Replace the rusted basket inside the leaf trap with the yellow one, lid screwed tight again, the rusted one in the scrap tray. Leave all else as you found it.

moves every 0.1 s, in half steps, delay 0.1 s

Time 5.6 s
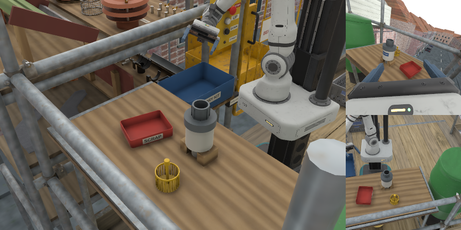C538 R516650547467518408409467526110e592574566

hold
R502498487504492496500
R504494466509482489500
R508490435519468479500
R509488410529454470500
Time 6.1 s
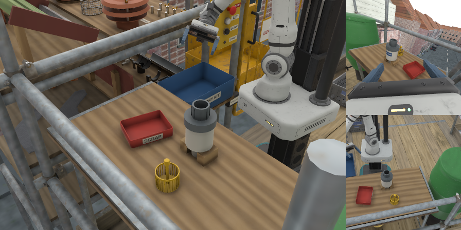C538 R517649542476524406406472517110e593574565

R509488396541450467500
R508490394548452469500
R508490394555460473500
R505494394560468476500
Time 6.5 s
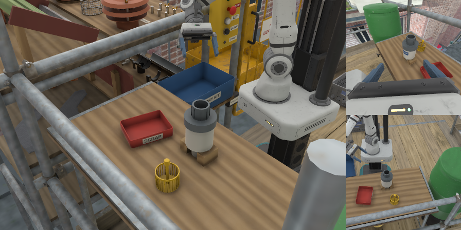C538 R519646520516553417403495478110e593574561

R501498395564478484500
R495500395567488492464
R492504395565500502500
R489508395565510511500
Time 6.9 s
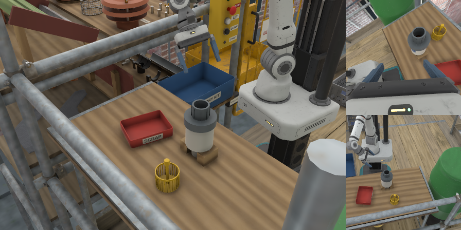C538 R519646498532582452407518468110e586575555

R488512396562520519500
R483518398559530527500
R484520410547532533500
R488518429533530529500
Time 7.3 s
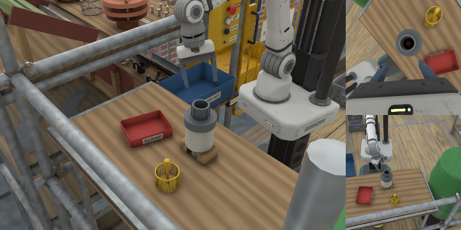C538 R516649476514598489401513492079e580577543

R492512456518522522500
R495506480508512512500
hold
hold
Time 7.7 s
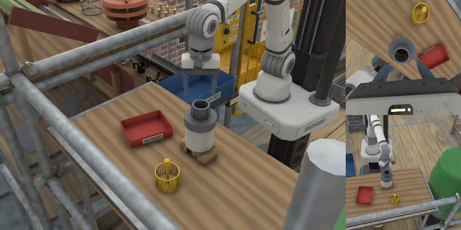C538 R515651467500600500400500506074e578580534

hold
hold
R505516487500502500500
R506534478500504500500
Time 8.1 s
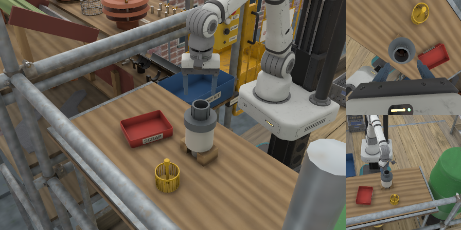C538 R515651467500600500400500506074e578580534

R505556479
R503566489500502500500
R503562497
R501550499
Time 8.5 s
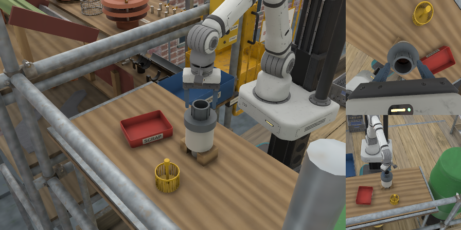C538 R516663464500600500400500508074e577581531

R500526500
R501508501
R501500501
R500498500500500500460
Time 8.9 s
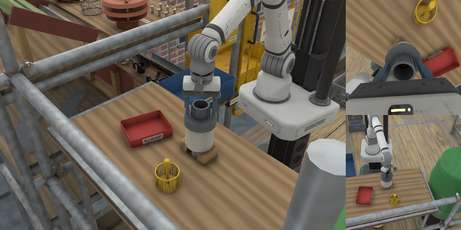C538 R516668464500600500400500508074e575582530

R500498500500500500460
R500500500500500500460
R500500500500500500460
R500500500500500500490
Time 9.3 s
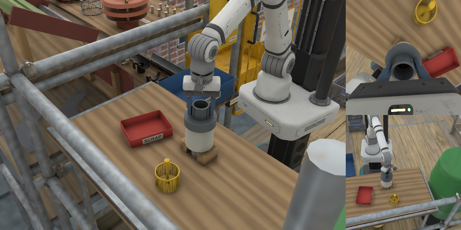C538 R516668464500600500400500508061e575582530

R500500500500500500490
R500500500500500500490
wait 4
R500500500500478500500
R500500500499452499500
R500500500499420499500
R500500500499396499500
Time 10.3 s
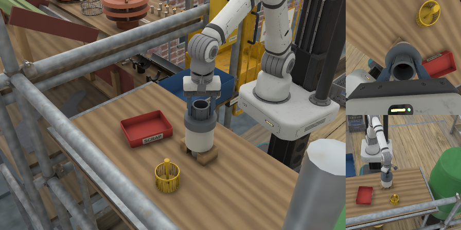C538 R516668464500600500400500494060e576582530

R500500500499386496500
R500500500499384496500
R500500500499386496500
R500500500500386494500
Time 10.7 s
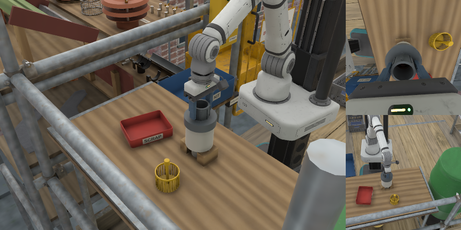C538 R516668464499600500434499425060e576582530

R500500500500386494500
R500500500500386494500
R500500500502386496500
R500498500502386496500
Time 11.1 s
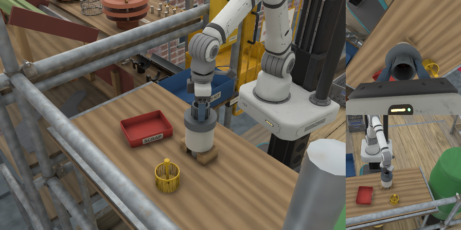C538 R516668463499600499511499401060e576581530

R500498500502384496500
R500498500500386497500
R500498500500386497500
R500498500500386497500
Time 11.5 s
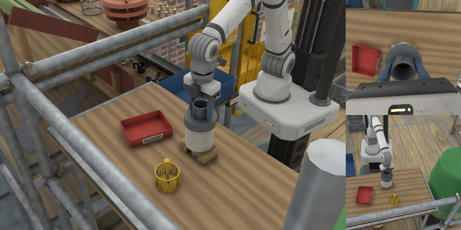C538 R516668464499600500581501441060e576582530

R500498500499386496500
R500498500500386494500
R500498500500386494500
R500498500500386494500
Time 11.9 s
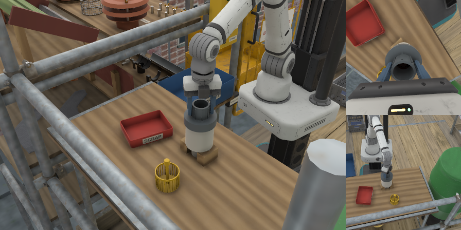C538 R516668464498600500598502520060e576581530

R500498500500386494500
R500498500503386494500
R500498500503386494500
R501498501503384494500
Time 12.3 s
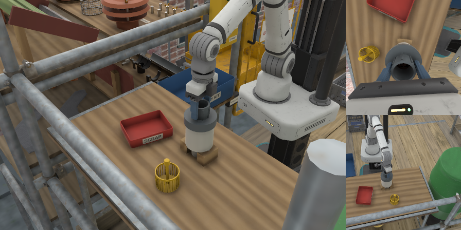C538 R516667463498600499552502586060e576581530

R501498501503384494500
R500498500504388496500
R500498500503404497500
R500498500503426497500
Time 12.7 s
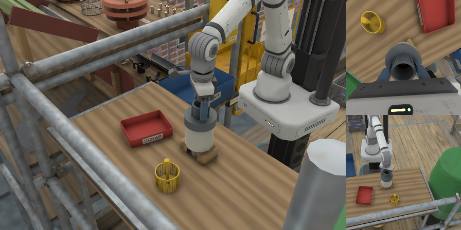C538 R516667463499600499471501596060e576581530

R500498500501458499500
R500500500501484499500
hold
hold
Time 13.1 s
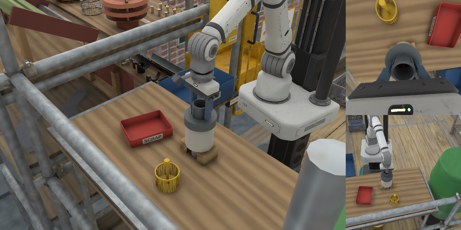C538 R516667463500600499440501580060e576581530

R500500500503500500512
hold
hold
hold
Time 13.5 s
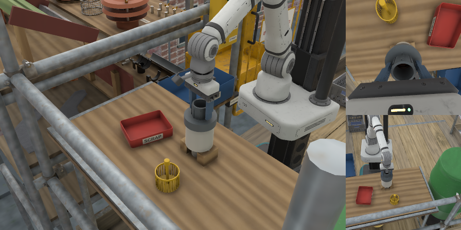C538 R516667463500600500440500580071e576582530

R500498503500504500500
R499498501500524500500
R500500500500548500500
R501500499501578501500
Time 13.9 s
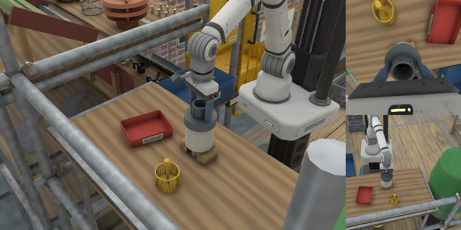C538 R516667464500600500450500586072e576582530

R501500501501602501500
R500498500501616501500
R500500500501618501500
R500500500501618501500
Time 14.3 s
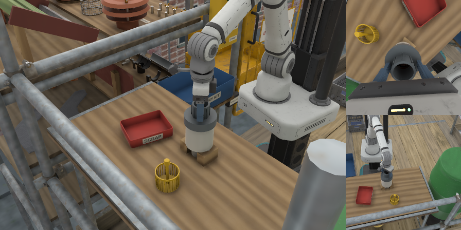C538 R516667464500600500522500598072e576582530

R500500500501618501500
R500498500501618501500
R500500500501618501500
R501500501501618501500
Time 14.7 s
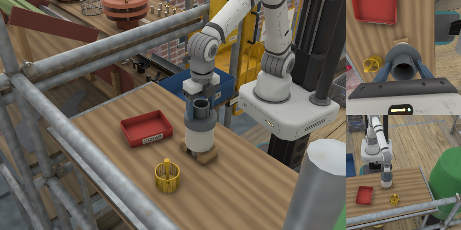C538 R516667463500600500588500548072e576582530

R501500501501618501500
R500498500501618501500
R500500500501618501500
R500500500501616501500
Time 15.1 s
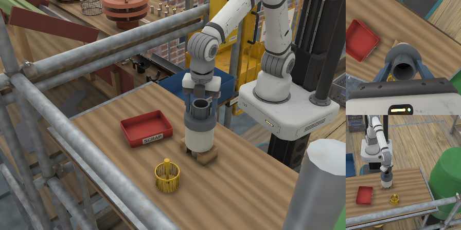C538 R516667464500600500593500464072e576582530

R500500500501616501500
R500498500501618501500
R500500500501616501500
R500500500501600501500
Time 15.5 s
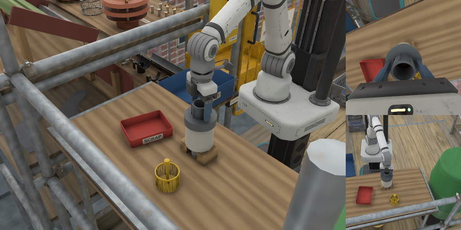C538 R516667464500600500534500406072e576582530

R500500500501578501460
R500500500500546500460
R500500500500516500460
R500500500500502500460
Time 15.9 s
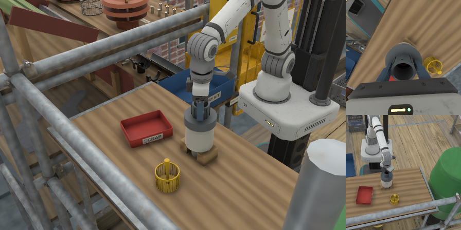C538 R516667464501600500487500401061e575582530

R500500500500496500490
R500500500500476500490
R500498500500450500490
R500498500500420500500
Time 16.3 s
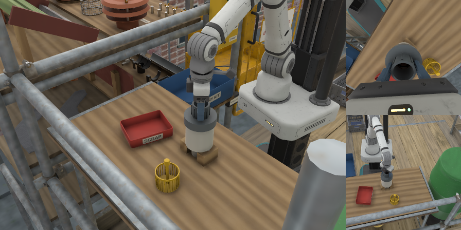C538 R516667464500600500499500400061e575582530

R500498500499398499500
R500498500499386499500
R500498500499382499500
R500498500499382496500
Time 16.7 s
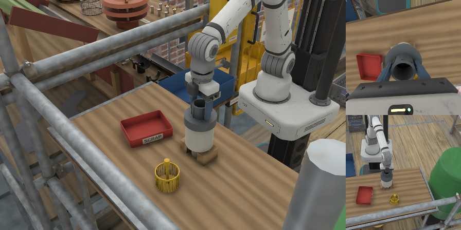C538 R516667463499600500567501426060e576582530

R500498500499382496500
R500498500499382496500
R500498500499382496500
R501498501500382494500
